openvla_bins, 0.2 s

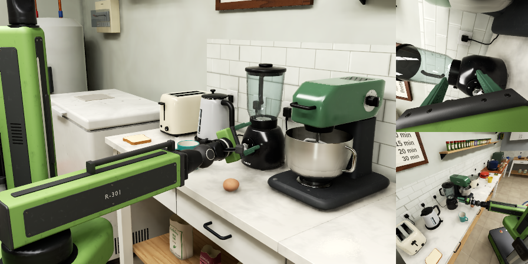R 187 15 1370, 67 -23 70, 33 94 -1, 76. Camera 506, 0 -97 -26

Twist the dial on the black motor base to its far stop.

134 112 102 145 113 109 176
